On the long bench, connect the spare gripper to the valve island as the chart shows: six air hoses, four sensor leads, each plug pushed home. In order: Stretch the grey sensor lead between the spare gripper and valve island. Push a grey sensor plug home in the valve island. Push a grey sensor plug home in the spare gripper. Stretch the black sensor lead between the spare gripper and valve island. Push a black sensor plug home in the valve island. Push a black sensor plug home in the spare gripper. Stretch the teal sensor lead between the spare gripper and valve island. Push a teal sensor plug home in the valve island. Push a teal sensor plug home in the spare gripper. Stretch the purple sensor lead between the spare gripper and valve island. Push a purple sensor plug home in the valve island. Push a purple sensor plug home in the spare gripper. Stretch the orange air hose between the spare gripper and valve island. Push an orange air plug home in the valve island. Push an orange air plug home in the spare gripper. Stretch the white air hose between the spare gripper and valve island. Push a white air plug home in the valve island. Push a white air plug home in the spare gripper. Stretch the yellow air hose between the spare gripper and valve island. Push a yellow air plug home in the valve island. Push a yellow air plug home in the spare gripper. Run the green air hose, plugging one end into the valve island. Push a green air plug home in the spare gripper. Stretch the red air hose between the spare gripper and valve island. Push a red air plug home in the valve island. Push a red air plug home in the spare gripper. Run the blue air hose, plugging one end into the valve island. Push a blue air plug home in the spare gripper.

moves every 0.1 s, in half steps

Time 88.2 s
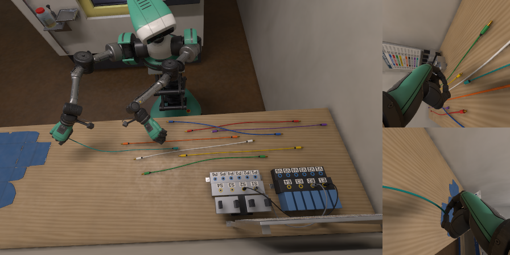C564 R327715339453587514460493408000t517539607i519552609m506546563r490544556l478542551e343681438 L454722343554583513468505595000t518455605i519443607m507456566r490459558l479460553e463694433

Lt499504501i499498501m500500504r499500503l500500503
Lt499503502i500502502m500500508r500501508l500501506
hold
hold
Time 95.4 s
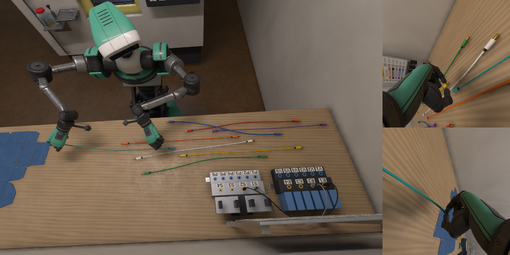C564 R309730335438578505488497401000t517539607i519552609m506546563r490543555l478542551e288679421 L446733338542591505487501599007t517469606i518437608m506456574r490460565l478461559e493698409

R451542488505474513500t502513493i503488492 L484530487499516513500
R450542489505476513500t502514492i503487491 L484532487499516513500
R464530492504482509500t502513493i503488492 L489522489500512511500t500499500
Rt502512493i503489492 L496510495501506506500
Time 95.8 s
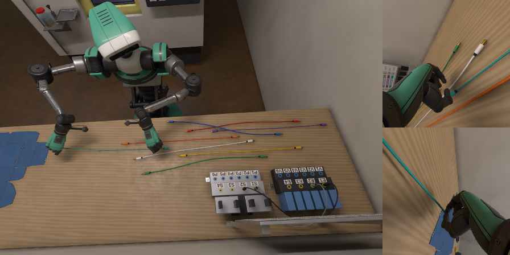C564 R301737333432573498503500400000t517539607i519552609m506546563r490543555l478542551e282686425 L443738335535594501496500600007t517468606i518437608m506456574r490460566l478461559e495701410

hold
hold
hold
R500500500
L500502500500500496500
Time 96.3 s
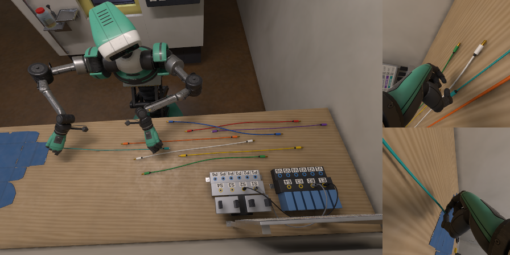C564 R301737333432573498503500400000t517539607i519552609m506546563r490543555l478542551e282686425 L443738336534594501496500600006t517468606i518437608m506456574r490460566l478461559e496701410

L503508501500502485500
L507514501501504471500
L507518501501504462500
L507520501501504461500e473490483
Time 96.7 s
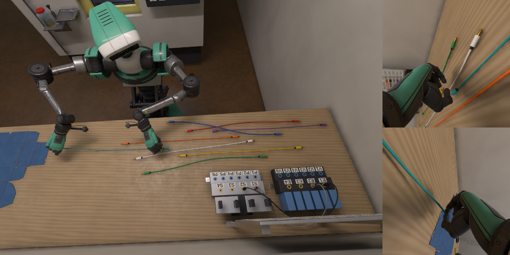C564 R301737333432573498503500400000t517539607i519552609m506546563r490543555l478542551e282686425 L445741336553585501499500600006t517468606i518437608m506456574r490460566l478461559e492701408

L507520501501504462500
L509518501500504465500
L505512502500502478500
L503504501
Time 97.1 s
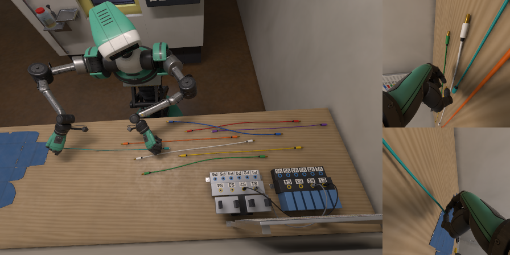C564 R301737332432573498503500400000t517539607i519552609m506546563r490543555l478542551e282686425 L447744336568573499501500600006t517468606i518437608m506456574r490460566l478461559e488700405

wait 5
L501500502
hold
hold
L500504500
L500520500
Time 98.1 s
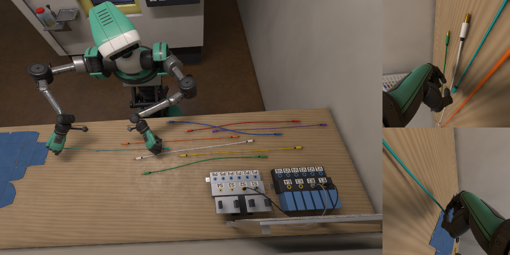C564 R301737333432573498503500400000t517539607i519552609m506546563r490543555l478542551e282686425 L447744336568573499501500600006t517468606i518437608m506456574r490460566l478461559e488700405

L500536500502498499500
L500540500
L500534500t500498500i500502500
L501522502t500496500i500505500
